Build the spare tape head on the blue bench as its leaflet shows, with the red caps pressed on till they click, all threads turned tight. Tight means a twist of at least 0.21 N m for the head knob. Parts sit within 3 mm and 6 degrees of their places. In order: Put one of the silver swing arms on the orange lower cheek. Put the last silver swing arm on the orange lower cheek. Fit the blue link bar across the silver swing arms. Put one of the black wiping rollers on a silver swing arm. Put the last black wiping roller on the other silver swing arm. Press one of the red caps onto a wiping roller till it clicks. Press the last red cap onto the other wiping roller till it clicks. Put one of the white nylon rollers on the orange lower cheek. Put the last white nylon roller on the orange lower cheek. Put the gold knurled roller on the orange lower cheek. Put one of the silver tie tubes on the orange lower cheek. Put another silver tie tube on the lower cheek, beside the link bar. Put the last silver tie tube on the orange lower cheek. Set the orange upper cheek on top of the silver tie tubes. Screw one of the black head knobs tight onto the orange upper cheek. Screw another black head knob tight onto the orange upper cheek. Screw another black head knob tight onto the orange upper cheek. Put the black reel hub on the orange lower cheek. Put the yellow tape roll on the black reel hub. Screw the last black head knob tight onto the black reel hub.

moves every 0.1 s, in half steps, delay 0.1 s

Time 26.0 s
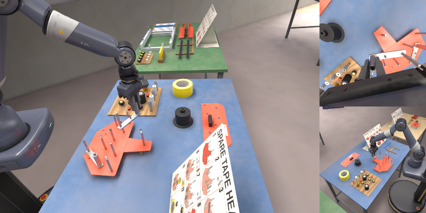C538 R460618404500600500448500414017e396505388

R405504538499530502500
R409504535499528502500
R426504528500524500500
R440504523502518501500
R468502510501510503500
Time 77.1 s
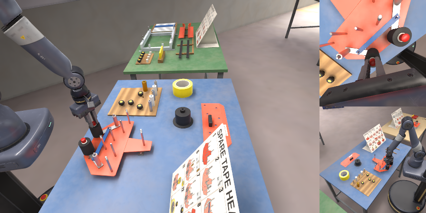C538 R412636403500600500446500416017e385498392

R498504499
R498498499
R498496499
hold
hold
hold
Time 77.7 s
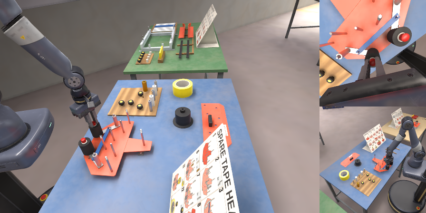C538 R412636403500600500446500416017e384498392

R501496498500498500510
R501498498500498500509
hold
hold
R500482500
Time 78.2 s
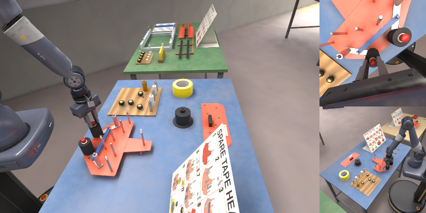C538 R412636403500600500447500415026e384498392

R500452500
R515440515500502500500
R541454538
R563472556500502500514
R572486565500504500500
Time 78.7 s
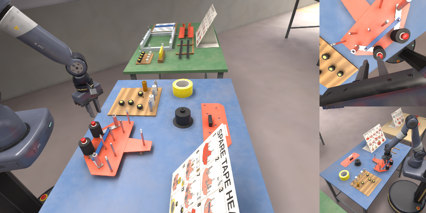C538 R418625409500600500446500416027e377494390

R574494569
R576496570500502500500
R575498567500504500500
R573500566
R575506567503502499500
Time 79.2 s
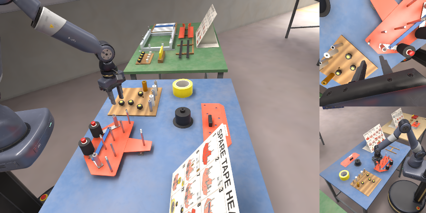C538 R439623428500600499443499418040e387502399

R573516566503504499500
R572522565
R572524565501502498500
R572524565501502498500
R572526565501504498500
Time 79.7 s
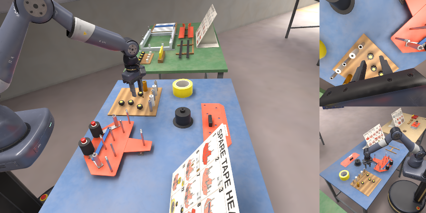C538 R460629447499600500441500419040e401517410

R563530556
R545534540
R524528522
R507512508
R500500500
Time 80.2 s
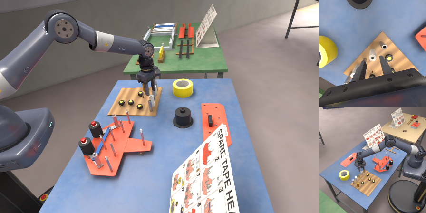C538 R472637459500600500440500420040e410536418

hold
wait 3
R497496496
hold
hold
hold
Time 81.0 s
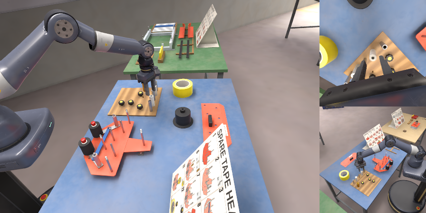C538 R472637459500600500440500420040e410536418

R499516497
R497534496
R497542496500502500500
R499538497
R499532497500500500500
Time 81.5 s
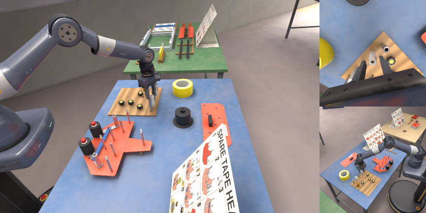C538 R472644459500600500439500421040e411540419

R499520497
R496510498
hold
R498498499
R499498497500500500460
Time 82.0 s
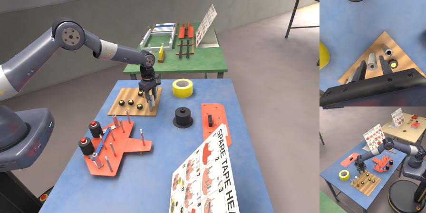C538 R472648458500600500439500421040e412543420

R499498497
hold
hold
hold
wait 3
R498464499
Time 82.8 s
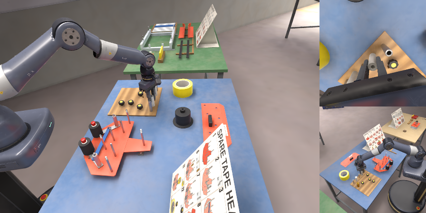C538 R472648458500600500439500421022e412543420

R499428497
R496404491
R491404479
R476432447
R465464413
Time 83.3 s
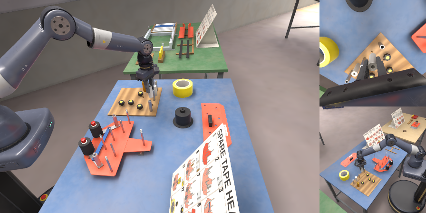C538 R471630457500600500439500421022e408531416

R461480400
R460484397
R460486397
R458486396
R457486398
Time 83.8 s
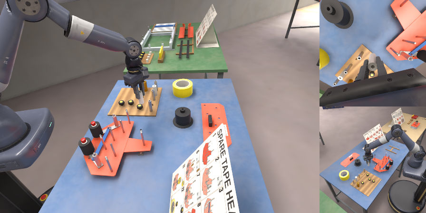C538 R461624431500600500439500421022e401513402

R459486399
R460488397
R458488396
R459490399
R458492396
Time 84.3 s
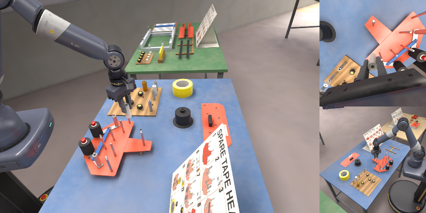C538 R450621403500600500439500421022e392502387

R458492396
R460494401
R467494414
R474496434
R487498466
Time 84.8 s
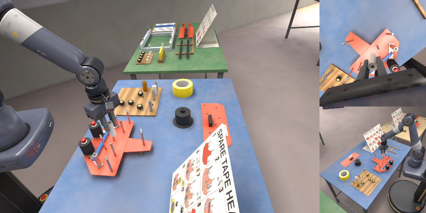C538 R440619376500600501439500421022e385496375

R495500488
hold
hold
hold
hold
hold
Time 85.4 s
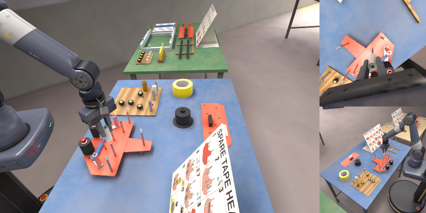C538 R438619372500600500439500421022e384495373

R499500502
hold
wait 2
R498514499
R498530499
R498530499
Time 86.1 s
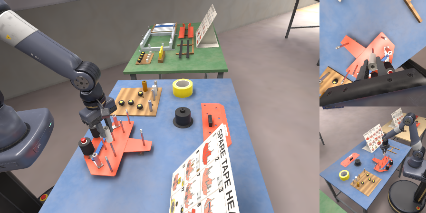C538 R438622372500600500439500421022e385496373

R498520499
R498522499
R500530500
R498544499
R498556499
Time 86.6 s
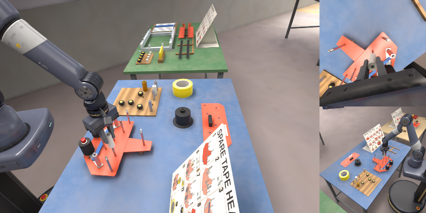C538 R438630372500600500439500421022e391500373

R498556499
R498550499
R498536499
R500524500
hold
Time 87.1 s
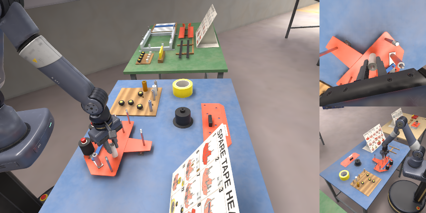C538 R438643372500600500439500421022e401507372

hold
R498500499501500498510
hold
hold
hold
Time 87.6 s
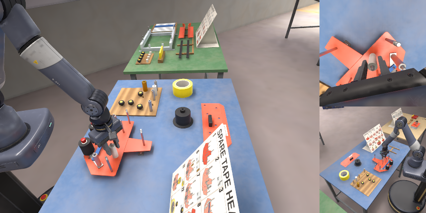C538 R438644372501600500439500421032e402508372

R498494499
R498470499
R498442499500502500500
R498434495500508500500
R501438489500518500500
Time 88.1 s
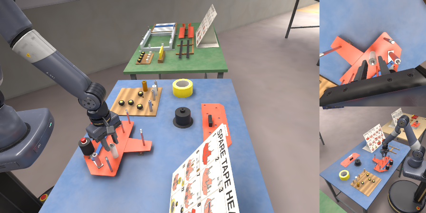C538 R438636372501600500438501421032e397504372

R503456481500526500500
R502474479501532503508
R502484479501534503500
R503488481500530500500
R501492489498518499500
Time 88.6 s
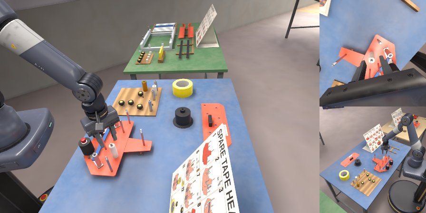C538 R439627367500600500420500441040e390499370

hold
R498500499
hold
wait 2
B502503503
B509512512
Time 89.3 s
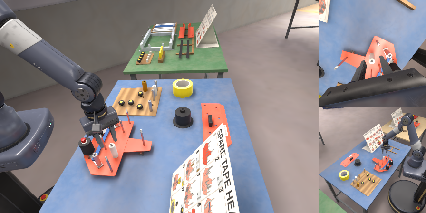C538 R439626366500600500417500445040e389499370

B519524524
R502500505500500500500 B527534535
B531540542
B533543544
B532542542
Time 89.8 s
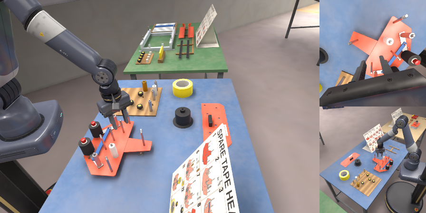C538 R448626393500600500423500437040e398499392

B528537538
B521527529
B512514516
B507506507
B512506510
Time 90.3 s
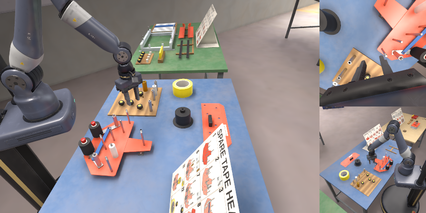C538 R455626427500600500431500428040e405499419

B525512521
B538519530
B546524537
B550526540
B550526541
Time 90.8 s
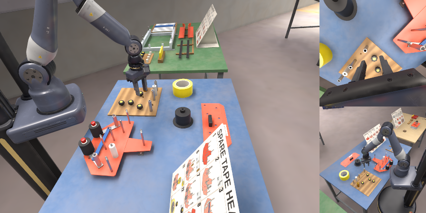C538 R465626449500600500438500422040e416499438

B545523537
B537519531
B526513522
B514507511
hold
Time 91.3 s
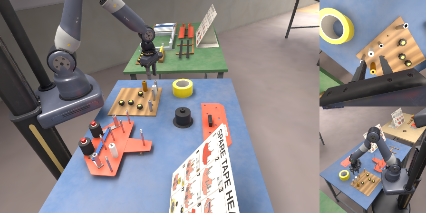C538 R475626484500600500448500415040e428499466

hold
hold
hold
hold
hold
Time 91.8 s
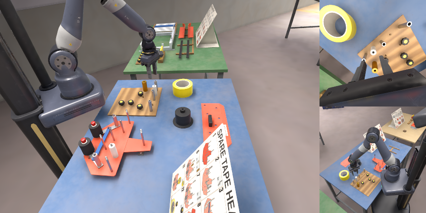C538 R475626485500600500448500414040e428499467

R500520496500506500500
R499542493500514500500
R499548493500516500500
R501540494500512500500
R500522496
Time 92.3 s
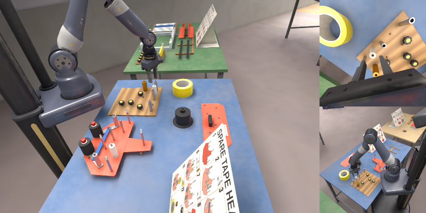C538 R475633484500600500442500419040e434502468

R499506497501502498500
hold
hold
R500516500
R499534502
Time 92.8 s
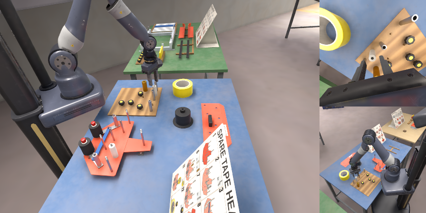C538 R475637483500600500439500421040e436504469

R499542502
R500540500
R499532497
R499522497
R498510499
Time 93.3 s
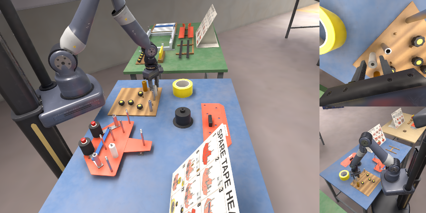C538 R475647483500600500439500421040e443511471

hold
hold
R498498499500500500460
hold
hold
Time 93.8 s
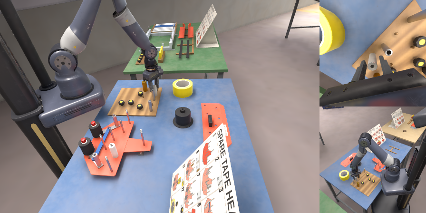C538 R475648483500600500439500421035e443512471

hold
hold
hold
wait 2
R500468500
R501434498
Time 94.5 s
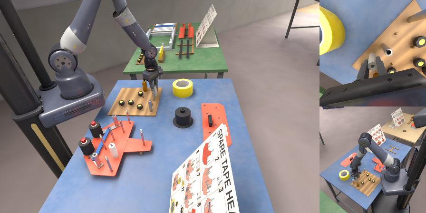C538 R475647483500600500439500421022e443511471

R498412495
R493408487
R480428457
R467454426
R462474409
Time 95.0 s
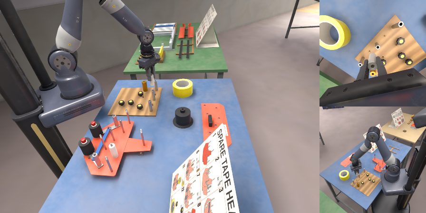C538 R472627477500600500439501421022e429498464

R460482406
R460484406
R458484405
R458486405
R458486405
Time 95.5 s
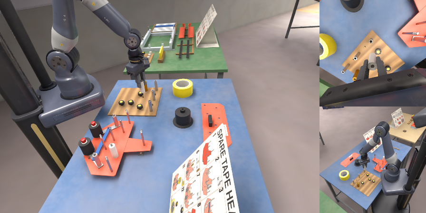C538 R461621452500600501439501421022e417491451

R460486406
R460486406
R459488403
R459492403
R459498403
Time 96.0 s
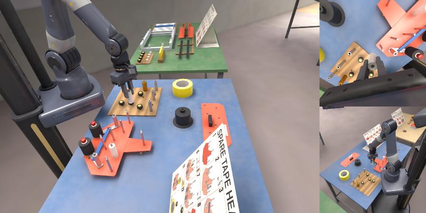C538 R450618426501600501439501421022e407488442

R460502409
R467506421
R474506438
R487504466
hold
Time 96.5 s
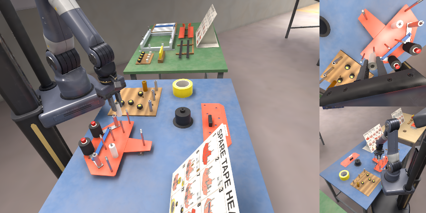C538 R442619405501600501439501421022e404489433

hold
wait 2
R500500500
R500508500
R502524501
R502530501
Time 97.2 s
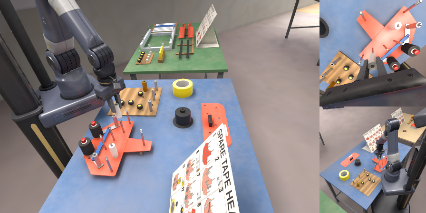C538 R441620405500600500439501421022e405489432

R500526500
R500522500
R500526500
R500536500
R500550500
